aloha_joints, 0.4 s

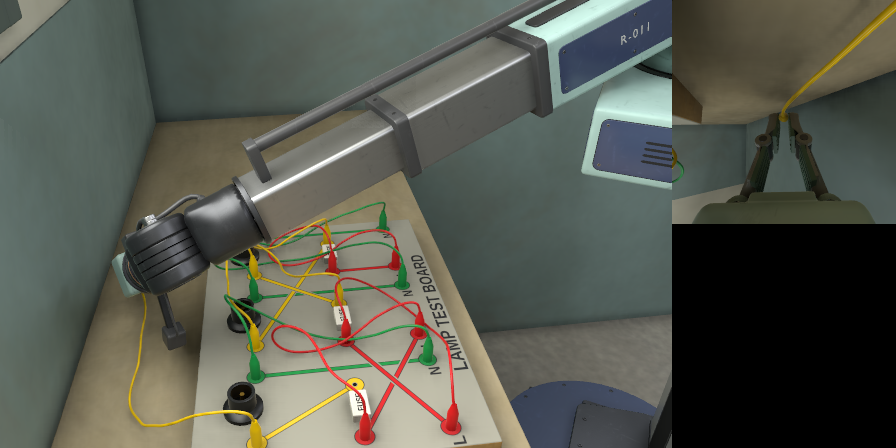R joints -50 72 157 157 -55 -70 -83, 685 477 11, 70 -37 -61, 48 88 0, 10. Torso joints 706. Base. Camera 119 967 528, 38 -76 -53, -90 -44 -2
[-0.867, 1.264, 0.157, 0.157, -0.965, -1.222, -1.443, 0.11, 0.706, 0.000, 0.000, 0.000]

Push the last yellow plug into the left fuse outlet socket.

[-0.879, 1.437, 0.123, 0.123, -0.455, -1.373, -1.677, 0.00, 0.706, 0.000, 0.000, 0.000]
